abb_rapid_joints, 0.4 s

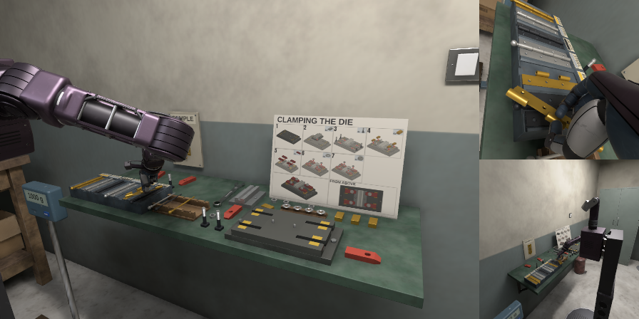R joints 43 62 -75 115 63 -35 6, 397 -132 73, -7 13 -99, 66 75 5, 0, tips 15 29 90, 16 46 91, 6 38 53, -8 36 47, -18 35 43. Torso joints 782. Base. Camera -344 -832 469, 87 40 -29, 40 -92 -5
MoveAbsJ [43.1,62.1,-75.2,115.3,62.9,-34.5,5.8], vmax, fine, tool0;
g_MoveTo 0.3;
Set_thumb [14.6,29.0,90.1];
Set_index [15.6,45.7,91.4];
Set_middle [5.8,38.1,52.5];
Set_ring [-8.1,35.7,47.0];
Set_little [-18.5,35.2,42.9];
Set_torso [781.9];
Set_base [0.0,0.0,0.0];

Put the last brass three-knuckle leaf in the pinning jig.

MoveAbsJ [54.4,44.2,-79.5,94.5,96.2,-47.0,-38.0], vmax, fine, tool0;
Set_thumb [14.9,33.6,88.1];
Set_index [16.3,40.8,88.4];
Set_middle [5.8,37.3,53.1];
Set_ring [-8.2,35.8,46.8];
Set_little [-18.2,35.3,43.0];
Set_base [0.0,-0.2,0.0];
